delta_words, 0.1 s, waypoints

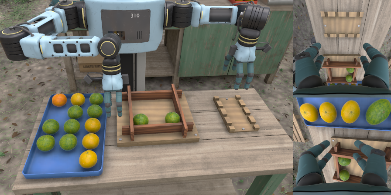R -95 570 610, 3 97 -24, -10 24 97, 57, tips 19 -37 131, 19 37 131, -19 37 131, -19 -37 131. L 339 492 711, 0 100 0, 10 0 -99, 100, tips 19 58 131, 19 -58 131, -19 -58 131, -19 58 131. Base. Camera 692, 2 65 76, 100 -3 0

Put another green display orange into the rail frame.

R left 150 down 27 near 58 tipaway 9 tipleft 2 close 1t500500500i500501500m500501500r500500500 L right 1 away 1 close 1t500499500i500500500m500500500r500500500 B500500500
